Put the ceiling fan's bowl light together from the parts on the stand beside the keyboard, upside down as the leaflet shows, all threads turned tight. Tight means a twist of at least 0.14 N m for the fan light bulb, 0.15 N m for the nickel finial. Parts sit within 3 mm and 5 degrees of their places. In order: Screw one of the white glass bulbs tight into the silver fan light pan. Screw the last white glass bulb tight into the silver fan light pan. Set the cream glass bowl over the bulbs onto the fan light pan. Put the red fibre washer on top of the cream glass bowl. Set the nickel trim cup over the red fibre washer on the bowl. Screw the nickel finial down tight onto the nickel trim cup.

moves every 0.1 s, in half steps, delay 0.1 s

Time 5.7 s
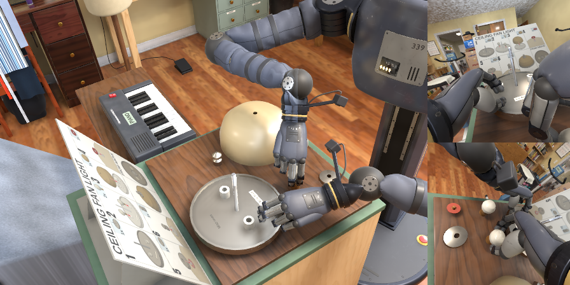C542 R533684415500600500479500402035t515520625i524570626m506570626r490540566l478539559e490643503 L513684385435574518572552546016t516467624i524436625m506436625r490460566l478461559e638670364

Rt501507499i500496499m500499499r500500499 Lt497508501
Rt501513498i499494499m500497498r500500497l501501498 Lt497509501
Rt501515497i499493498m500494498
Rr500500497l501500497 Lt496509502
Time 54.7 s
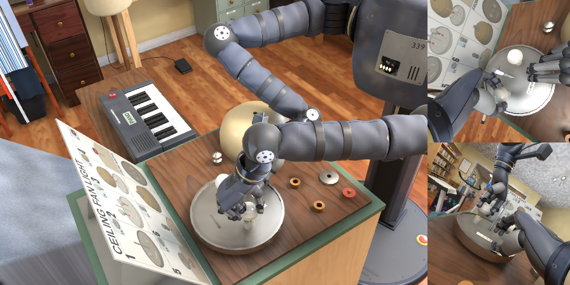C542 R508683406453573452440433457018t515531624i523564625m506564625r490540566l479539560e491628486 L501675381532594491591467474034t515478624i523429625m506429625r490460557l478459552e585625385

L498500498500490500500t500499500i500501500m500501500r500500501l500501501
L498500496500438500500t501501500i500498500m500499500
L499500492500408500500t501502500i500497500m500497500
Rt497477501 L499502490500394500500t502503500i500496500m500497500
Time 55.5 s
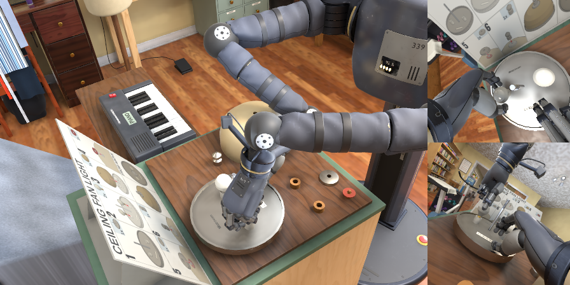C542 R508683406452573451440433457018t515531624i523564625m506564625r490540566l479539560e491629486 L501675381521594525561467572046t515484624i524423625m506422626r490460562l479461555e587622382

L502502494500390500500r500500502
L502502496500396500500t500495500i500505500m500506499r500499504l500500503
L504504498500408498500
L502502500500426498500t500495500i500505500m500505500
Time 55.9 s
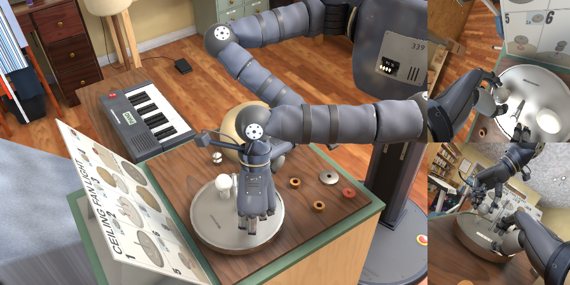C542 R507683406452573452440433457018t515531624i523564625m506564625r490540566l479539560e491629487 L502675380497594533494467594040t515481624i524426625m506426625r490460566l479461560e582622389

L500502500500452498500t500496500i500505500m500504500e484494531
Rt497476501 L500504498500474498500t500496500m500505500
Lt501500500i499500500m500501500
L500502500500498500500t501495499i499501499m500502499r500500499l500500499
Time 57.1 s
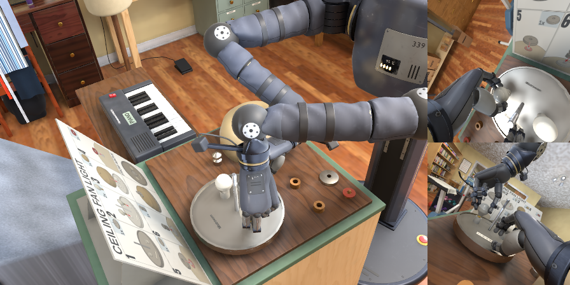C542 R508683406452573451440433457018t515531624i523564625m506564625r490540566l479539560e491628486 L502675380503595532510468594034t515478624i524429625m506429625r490460560l479460554e584622387

Rt497477502 L492502501500604500500r500499497l500499498e523498466
L492502503502608500500e518500473
L494502504502610500500e516506479
L496502506500610500500r500499499l500499499
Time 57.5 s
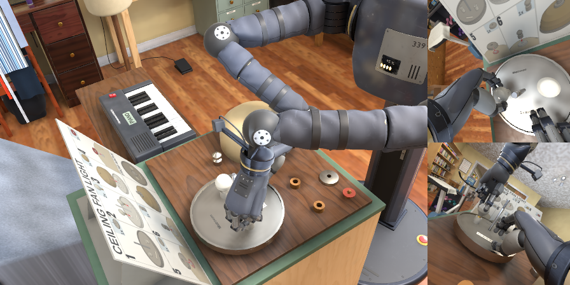C542 R508683406453573451440433457018t515531624i523564625m506564625r490540566l479539560e491628486 L501675380526594520574467558034t515478624i524428625m506429625r490459557l479459552e588622381

L496502506500608500500
Rt497477501 L497504508502608500500
L499504508502602500500m500506498r500499499l500500499
L500502506502586500500
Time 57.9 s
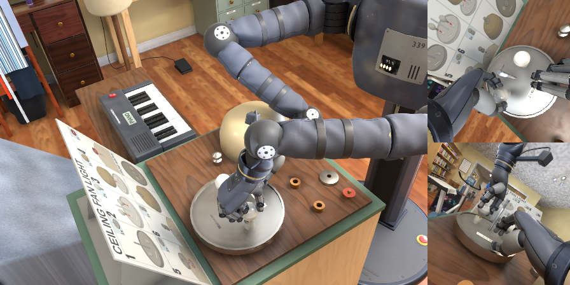C542 R508683406453573451440433457018t515530624i523564625m506564625r490540566l479539560e491628486 L501675381533595498594467496034t515477624i524428625m506429625r490458557l478458551e587625382

L500502504502548500500t500495499i499504499m500503499
L500502500502490500500t500499500i500501500m500501500r500501501l500500501
L500502496500440498500t500501500i500498500m500498500e516490479
L499502492500408498500t501502500i500497500m500497500
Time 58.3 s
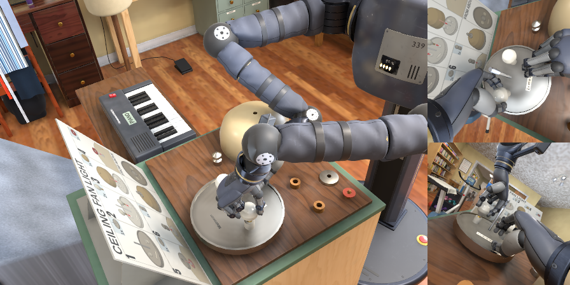C542 R507683406453573452440433457019t515530623i523564625m506564625r490540566l479539560e491628486 L501675381532595496594467487036t513479624i524428625m506427625r490458557l478458551e587625383

L501502492500394500500t501504500i500496500m500497500
Rt497478502 L501502492500390500500t501505500i500495500m500496500r500500502l501500501
L501502492500390500500i500497500r500502503l501502503e496484504
L500502494500392500500r500501505l500501503e489480513
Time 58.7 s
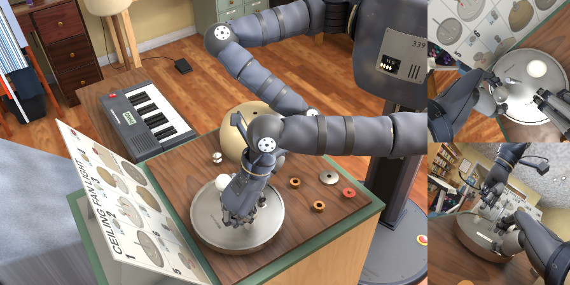C542 R508683406452573452440433457019t515530623i523564625m506564625r490540566l479539560e491628486 L502675381525595521574467559045t515483624i524422625m506422626r490459559l478459553e588623380

L502502496500392498500l501502504
Rt497478503 L502500496500390498500t500501500r500500503l501502503
L504502496498396500500t500495500i500505500m500505499r500500504l501501504
L504502498500408500500r500500504l500500503
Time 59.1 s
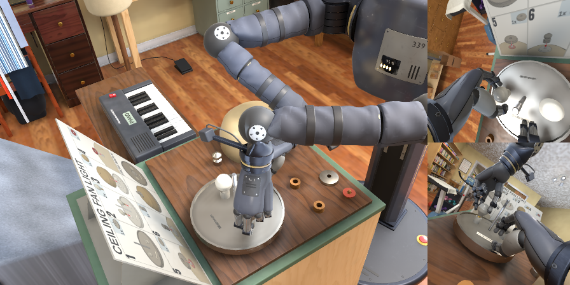C542 R508683406453573451440433457018t515531624i523564625m506564625r490540566l479539560e491628486 L502675381503595532509468594045t515483624i524423625m506423625r490460564l479461557e584621386

L502504498500426498500i500505500m500505500
L500504498500452498500t500496500i500504500m500504500
L498502500500480498500t500501500i500504500m500504500
Rt497477501 L498502498500504500500i500499500m500505500
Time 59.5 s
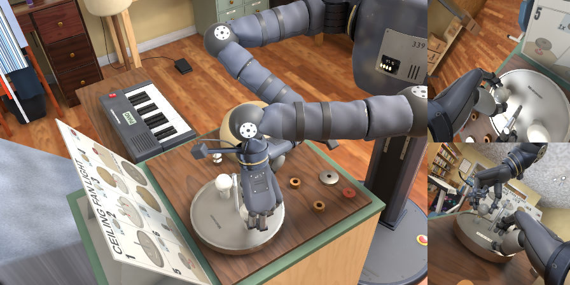C542 R508683406453573451440433457018t515531624i523564625m506564625r490540566l479539560e491628486 L502675380491595531473468591036t514480624i524428625m506429625r490460566l479461559e581622392

L496502498500530500500t501500500i499500500m500499500
L494502500500558500500t501495500i499503500m500501500r500500499e518492471
L492502499502580500500t501491499i499505499m500502499r500500497l500500497
L492502499502596500500t500493499l501500497
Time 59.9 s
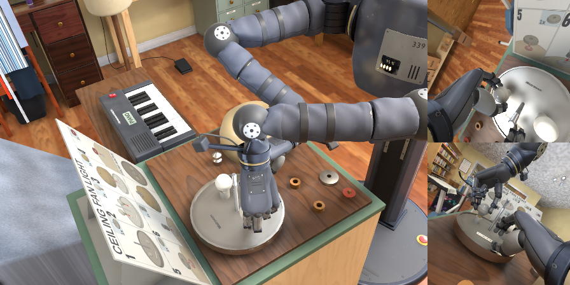C542 R507683406453573451440433457018t515531624i523564625m506564625r490540566l479539560e491628486 L502675380503595532510467594035t515478624i524428626m506429625r490460565l479461559e584621386

L490504501500604500500t500493499i500505499m500504499r500500497
L492502503500608500500i500506499r500500497l501499498e522504474
Rt498477502 L492502505500610500500t500492499m500504499l500500498e515502481
L494502506502610500500t500491498i499507499m500505498r500500497l500500498
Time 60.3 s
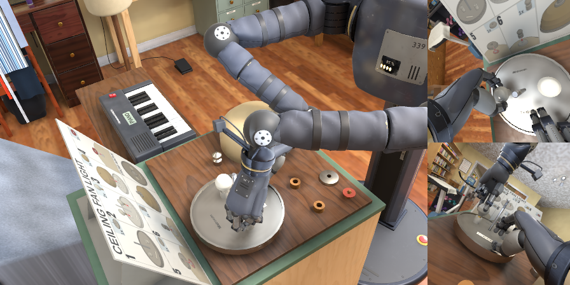C542 R508683406453573452440433457018t515530623i523564625m506564625r490540566l479539560e491628486 L502675380526595520574467559034t515478624i524428625m506429625r490460561l479460555e588622381

L495502508502608500500r500500497l500500498
L497502508502608500500t501491498l500499498
L497502508502602500500r500499497l500499498
L499502508502588500500
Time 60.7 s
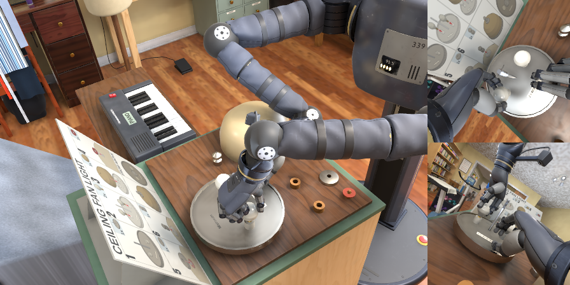C542 R507683406453574452440433457019t515530624i523564625m506564625r490540566l479539560e491628486 L501675381533594496594467488034t514477624i523428625m506429625r491460558l479460553e586625383

L500502506500550500500t501495499i500504499m500503499r500500499
L500502500500488500500t500499500i500501500m500501500r500501501l500500501
L500502498502438498500t500501500i500498500m500498500e518490477
L500502494502408498500t501502500i500496500m500497500r500500501
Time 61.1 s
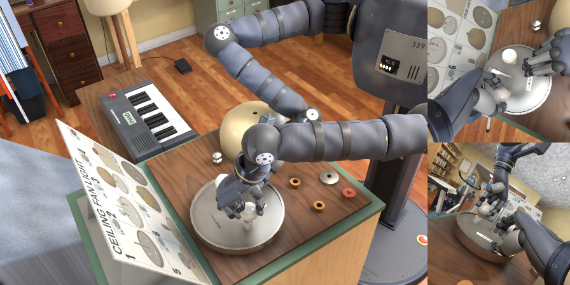C542 R507683406453573452440433457019t515530624i523564625m506564625r490540566l479539560e491628486 L501675381532595496594467488036t513479624i524427626m506428625r491460558l478460553e587625383

Rt498478503 L501502492500394500500t501503500i500495500m500497500
L501502490498390500500t501505500i500495500m500496500r500500502l500500501
L501502492500392500500i500497500m500496500l501502503
Rt498477502 L500502494500392500500i500499500m500498500r499499504e491486513
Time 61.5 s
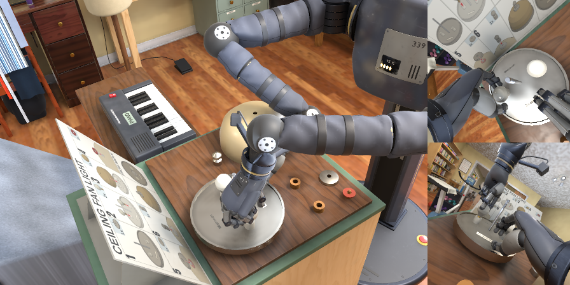C542 R508683406452573452440433457018t515531625i523564625m506564625r490540566l479539560e491628486 L502675381525595520574468559046t514483624i524422625m506422625r491460560l479460554e588623380

L500502494500390498500r499500504l501502503
L502502494500390498500r500500504l500500502
L502504496500396500500t500495500i500505500m500505500r500500504l500499503
L504504498500408500500e473498536
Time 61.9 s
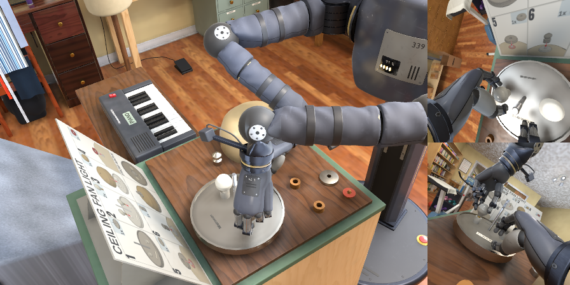C542 R508683406453573451440433457018t515531625i523564625m506564625r490540566l479539560e491628486 L502675381503595532509468594045t515483624i524423625m506423625r490460565l479461558e584622386

Rt497476501 L502502498500426498500i500505500m500505500r500500501
L500502498500452498500t500496500i500505500m500505500
L500504500500474498500i500505500m500505500
Lt501501500i500500499m500505500
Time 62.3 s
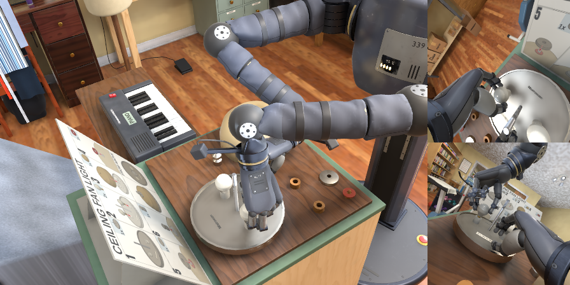C542 R507683406453573451440433457018t516530624i523564625m506564625r490540566l479539560e491628486 L502675380491595531473468591036t514479624i524428626m506429625r490460566l479461559e581622392

Lt501498500i500502500m500501500
Lt501493499i499504499m500502499r500500499l500500499
Lt501489498i499506499m500503498r500500497l500500497
hold
Lt501489498i499506499m500505499r500500497l501500497
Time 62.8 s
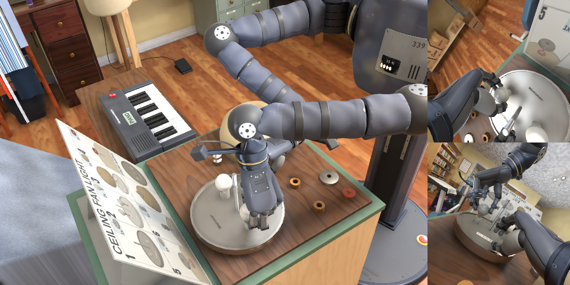C542 R508683406452573451440433457019t515530624i523564625m506564625r490540566l479539560e491628486 L502675381490595531471468590034t514478624i524429625m506430625r490460564l479461557e580622393

L496502498500508500500i499507499r500500497l501499498
L496502498500522500500r500500497l501499498
L494502498502546500500r500500497l500500498
L492502497502568500500t501489498r500500497l500500498
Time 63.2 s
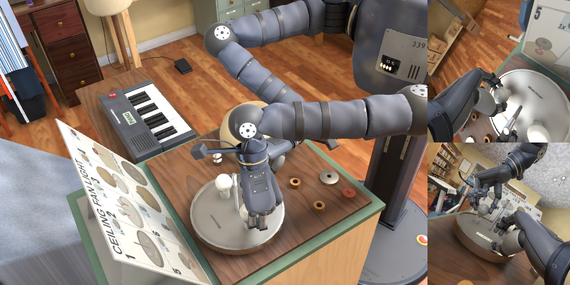C542 R507683406452573451440433457019t515530624i523564625m506564625r490540566l479539560e491628486 L502675380494595532482468593033t515478624i523429626m506430625r490460561l479460554e582622390

L492504499500588500500m500505498l500500498e527494462
L492504501500602500500r500499498l500499498e527498462
Rt498476501 L492502503502608500500e524500468
L492504505502608500500
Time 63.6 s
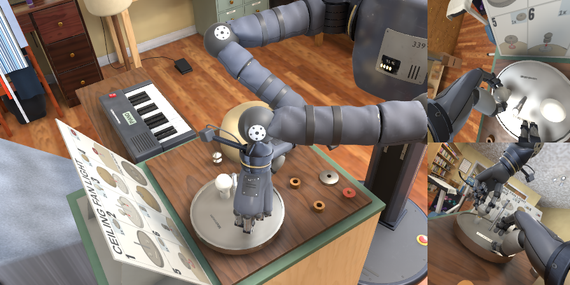C542 R508683406452573452440433457019t515530624i523564625m506564625r490540566l479539560e491628486 L502675380516595528545468583033t515478624i523428626m506430625r491460558l479459552e587621382

L494504506502608500500t500489498r499499499l500499499
L495502508502610500500
Rt498477502 L497502508502610500500
L497504508502606500500t501490498i500508498r500498499
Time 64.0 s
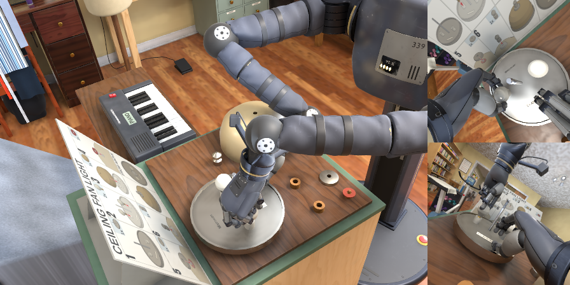C542 R507683406453573452440433457019t515530623i523564625m506564625r490540566l479539560e491628486 L501675380532594508591467524033t514477624i523428626m506430625r490459557l478458551e588625381

L499504508502594500500
L502502506502574500500t501492499i500506499m500505499
Rt498478503 L500502504502520500500t501497500i499502500m500502500r500501500e496494504
L500502498500462498500t501500500i499499500m500499500
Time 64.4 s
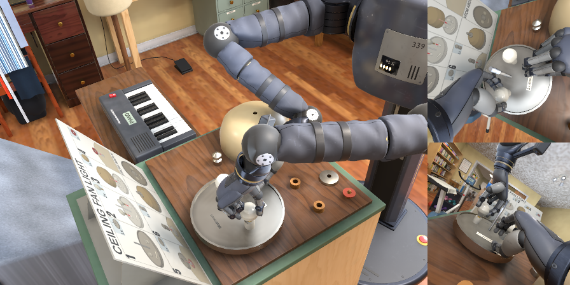C542 R507683406453574452440433457019t515530623i523564625m506564625r490540566l479539560e491628486 L501675381530595489589468468034t513478624i524429625m506430625r490457556l478458551e585625384

L500502494500420498500t501501500i500497500m500498500
Rt498479502 L501504492500398498500t501503500i500496500m500497500
L501504492500390500500t501504500i500495500m500497500
L501502492500390500500t501505500i500496500m500495500r500501504l500501501e500484498
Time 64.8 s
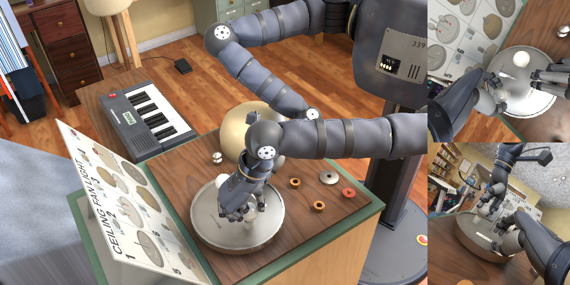C542 R508683406453573452440433457019t515530624i523564625m506564625r490540566l479539560e491628486 L502675381532594508591467525040t513480624i524425626m506426626r490458556l478458551e588624380

L501502492500392500500l500502505e491480509
L500502494500392500500t501502500r500501507l500501504
L502502496500390500500l500500504
L504502496500392498500t501496500i500504500m500504500r500500505l501501505
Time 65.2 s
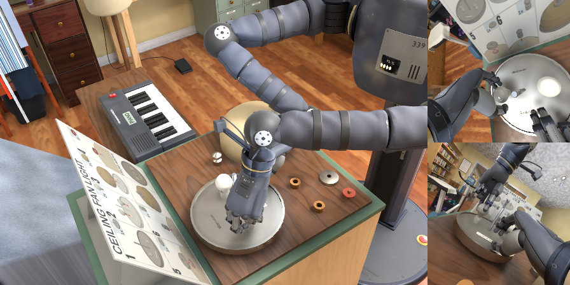C542 R508683406453573452440433457018t515531624i523564625m506564625r490540566l479539560e491628486 L502675381518595527553468578047t514484624i524422626m506422626r490459561l478460555e587621382

L504502496500402498500t500495500i500505500m500506500
L502502498500414500500t500495500i500505500r500500502
L500504500500438500500t500496500i500505500m500506500
Rt497478502 L500504500500466498500t500496500i500505500m500506500
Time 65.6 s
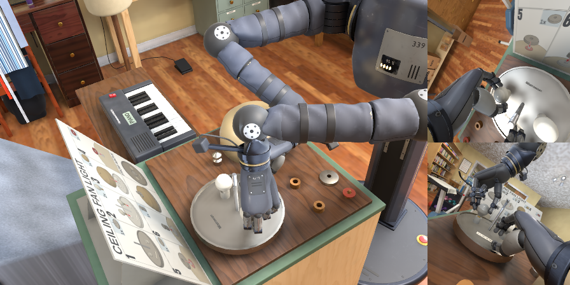C542 R508683406453573452440433457018t516531624i523564625m506564625r490540566l479539560e491628486 L502675380493595532481467593037t515480624i524427626m506427626r490460566l479461559e581622391

L498502498500494498500t500501500i500501500m500501500e495492510
L496502498500516500500t501496499i499502499m500502499r500500499
L496502498500544500500t501491498i499504499m500503498r500500497l500500498
L494502498502568500500t501488498i499506499m500505498l501500497
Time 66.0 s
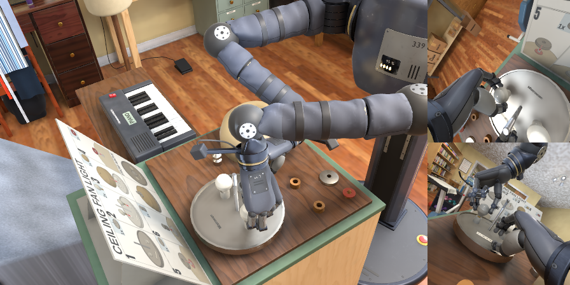C542 R508683406453573452440433457018t515531624i523564625m506564625r490540566l479539560e491628486 L502675380494595532482468593035t515479624i524428625m506429626r490460566l479461559e582621390

L492502499502590500500r500500497
L492502499500602500500i500507499m500506498r500500497l501499497
L492502501500608500500t499490498r500500497e522498470
L492502503500608500500r500500497l500500498
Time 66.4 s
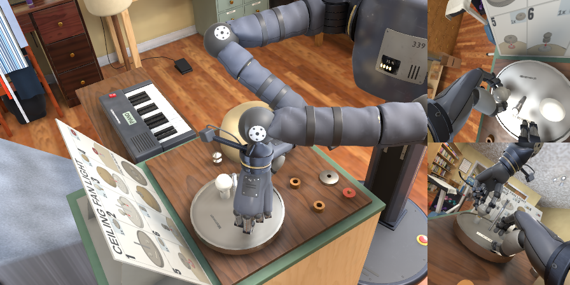C542 R508683406453573452440433457018t515531624i523564625m506564625r490540566l479539560e491628486 L502675380516595529545467583034t516478624i524428626m506429625r490460562l479460556e587621382

L494502506502608500500r500500497l500500498
L496502506502608500500
Rt498477502 L495502508502610500500r500499498l500499498
L497502508502608500500
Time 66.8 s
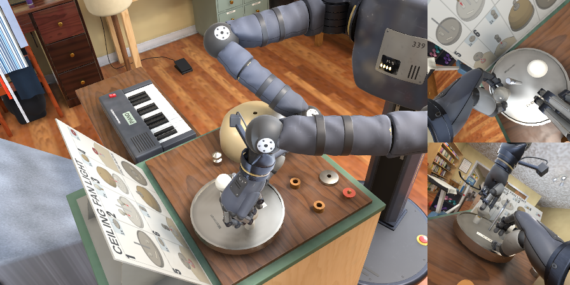C542 R508683406453574452440433457018t515531624i523564625m506564625r490540566l479539560e491628486 L502675381532594508591467525033t515477624i524428626m506429625r491460559l479460553e588625381

L500502506502594500500
L500502506502574500500t501492499i499506499m500505499r500499499l500499499
L500502502500520500500t500497500i500502500m500502500r500500499l500500499e496496504
L498502498500462500500t500501500i500499500m500499500r500501500l500500501
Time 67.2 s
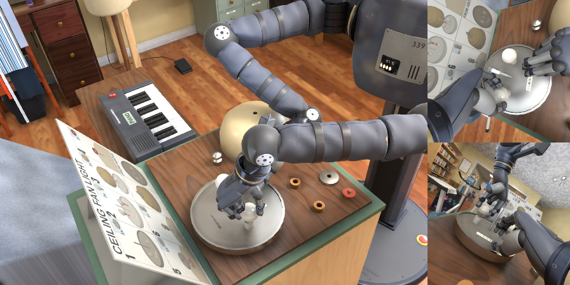C542 R508683406453574452440433457019t515530624i523564625m506564625r490540566l479539560e491628486 L501675381530595489589468468034t514478624i524429626m506429625r491459557l479459552e585626384

L498502494500420498500t501501500i500497500m500498500r500501501l500501501
L501502492500398498500t502503500i500496500m500497500r500500501e516488479
L501502492500392500500t501504500i500496500m500496500e511484485
L501502492500392500500t501505500i500495500m500495500r500500503l501501502e500484498
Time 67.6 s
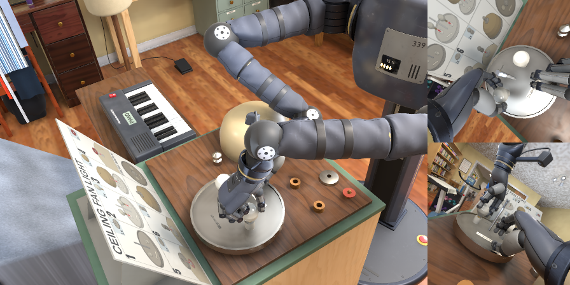C542 R507683406453573452440433457019t515530624i523564625m506564625r490540566l479539560e491628486 L502675381533594505593467515039t514480624i524426626m506426626r491460558l478460553e588624381

L501502492500390500500i500497500m500497500r500500504l501501504e493484510
L500502494500390500500l500501503
L502502496500392500500i499500500r499500502
L502502496500392500500t500496500i499504500m501504500r499500505l500500504
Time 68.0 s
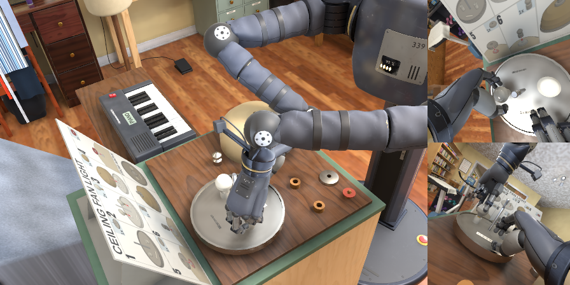C542 R508683406452573452440433457019t515530624i523564625m506564625r490540566l479539560e491628486 L502675381518595527553467578047t515484624i524422626m506422626r491460562l479461556e587621382

L502502496500402498500t500495500i500506500m501506500
L504504498500414498500t500495500i500506500m500506500r500500503
Rt497478502 L502504500500438498500t500496500i500506500m500506500
L500502500500464500500t500496500i500502500m500506500e489494519
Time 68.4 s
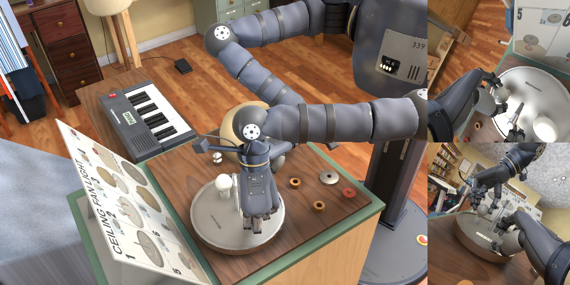C542 R507683406453573451440433457019t516530624i523564625m506564625r490540566l479539560e491628486 L502675380493594532481467593037t515480624i524427626m506428626r490460566l479461560e581622391

L498502498500484500500t500499500i500502499m500502499
L498502500t501495499i499504499m500503498r500500499l500500499
L498502500t501490498i499506499m500505498r500500497l501500497
Lt502489498m500506498
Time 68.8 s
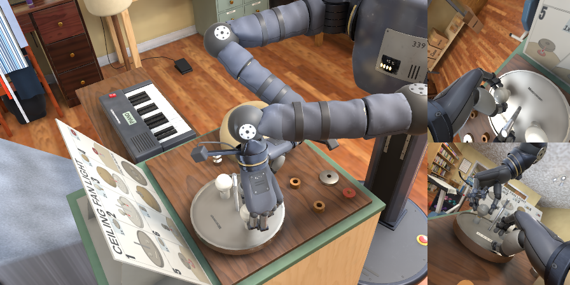C542 R508683406453573452440433457018t515530624i523564625m506564625r490540566l479539560e491628486 L502675380490595531471467590035t515479624i524429625m507429625r490460566l478461559e580621392

Li499506499r500500497l501499497
L498502498500510500500t502489498i499507499m499507498r500500497l501500497
L496502498500522500500l500500498
L494502498500544500500t501489498r500500497l500500498
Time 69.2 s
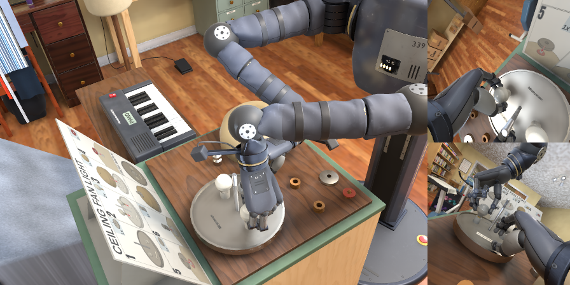C542 R507683406453573451440433457018t515530624i523564625m506564625r490540566l479539560e491628486 L502675380491595531476468591034t516478624i524429626m506430625r490460562l479461555e581621391

L494502500500568500500
L492502499500590500500t500489498r500499497l500499498
L492502501502602500500e525496464
Rt497478503 L492502503502608500500
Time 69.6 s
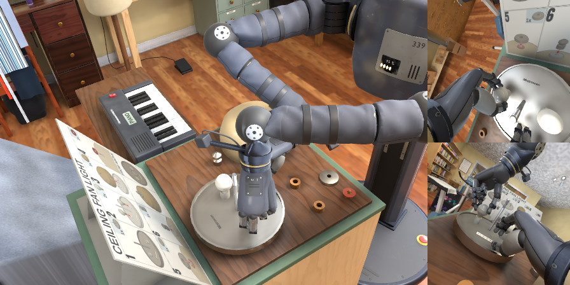C542 R508683406453573452440433457018t515530624i523564625m506564625r490540566l479539560e491628486 L502676380509595531527468591034t516478624i524429626m506430625r490459559l479460553e586621384

L494502506500608500500t499489498r500499498l500499498
L494502506500608500500
L495502508502610500500
Rt498477501 L497502508502610500500i499508498r499499499l500499500
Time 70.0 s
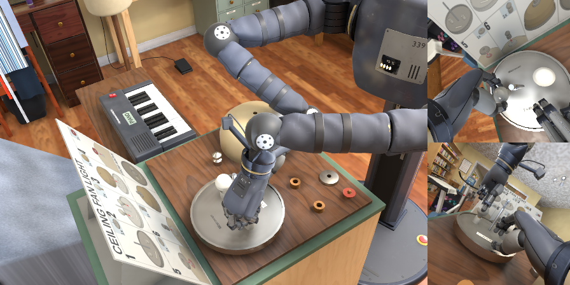C542 R508683406453573451440433457018t515531625i523564625m506564625r490540566l479539560e491628486 L502675381529595514584468543034t515478624i524428626m506429626r490458556l478459551e588624380

L500502506502606500500e489510511
L500502506502594500500
L500502506502574500500t501492499i500507499m500506499
L500502502500520500500t500497500i500502500m500502500
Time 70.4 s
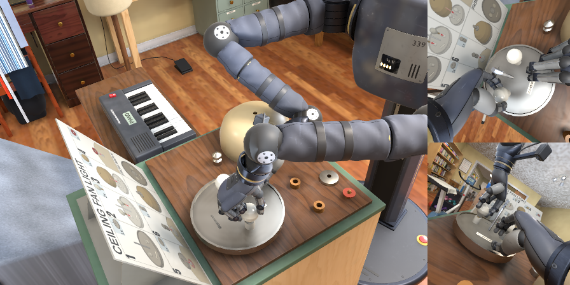C542 R508683406453574452440433457019t515530624i523564625m506564625r490540566l479539560e491628486 L501676381532595493593468481034t514478624i523429626m506429626r490458556l478458551e586625383

L500502498500462498500t501500500i500499500m500499500
L500502494500420498500t501501500i500497500m500498500e516490477
Rt497477501 L501502492500398498500t501503500i500496500m500497500
L501504490500392500500t500504500i500495500m500497500
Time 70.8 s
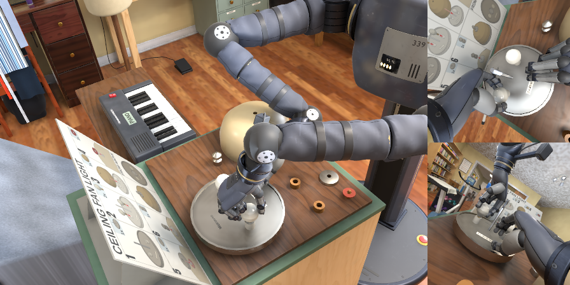C542 R508683406453574452440433457018t515531624i523564625m506564625r490540566l479539560e491628486 L502675381533595498594467496037t514479625i524427626m506426626r490458556l478458551e587625382

L499502492500392500500t500505500i500495500m500495499r500501502l501502502e502484500
Rt497477502 L501502492500390500500t501503500i500497500r500502506l500501503e493482510
L502502494500390500500t501502500m501498500r501502506l500501504e487486517
L502502496500390500500m501500500r500500503l500501503
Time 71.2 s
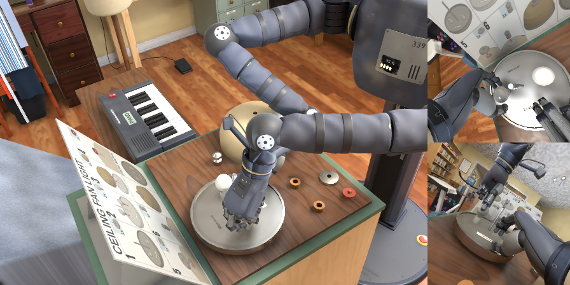C542 R507684406453573452440433457019t515530623i523564625m506564625r490540566l479539560e491628486 L502676381521595525561468573047t514484625i524422626m506421625r490459560l478459553e587621382

L502502498500392500500t500495500i500504500m500503500r500500505l501502506
L504502498500402498500i500506500m500506500
L504502498500416498500t500495500i500506500
L502502500500440500500t500495500i500507500m500505500
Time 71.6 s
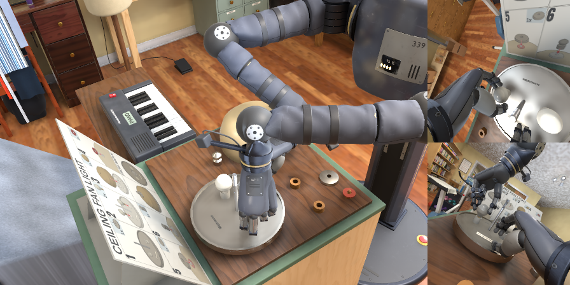C542 R507683406453573452440433457019t515530623i523564625m506564625r490540566l479539560e491628486 L502676380498595532494467594039t515480625i524426626m506425626r490460566l479461559e582622389

L500502500500464500500i500504500m500506500
L498502498500492498500t500501500i500501500m500506500
L496502498500516498500t501497499i499504499m500501499e502494498
L494502500500544500500t501491498i499506498m500502498r500500499l500499498
